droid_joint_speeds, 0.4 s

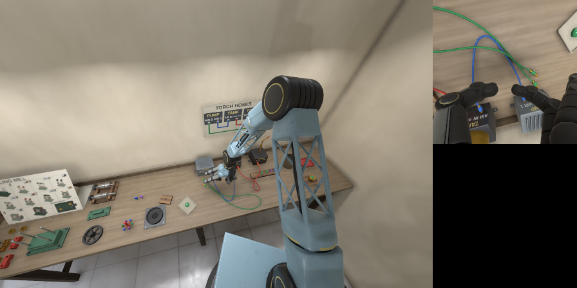R joints -18 46 15 118 -12 14 -66, 546 321 926, 0 15 -99, -26 95 14, 25, tips 0 -25 158, 30 124 157, 0 23 160, -30 125 157. Torso joints 660. Base. Head 15 45. Camera 19 225 1814, 68 19 -71, 27 -96 0

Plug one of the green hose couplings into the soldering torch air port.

[-0.54, 0.18, -0.20, -0.30, -0.08, -0.03, 0.19, 0.83, 0.000, 0.000, 0.000, 0.000, 0.000, 0.000, 0.000, 0.000, 0.000, 0.000, 0.000, 0.000, 0.000, 0.000, 0.000, 0.000, 0.00, 0.00]
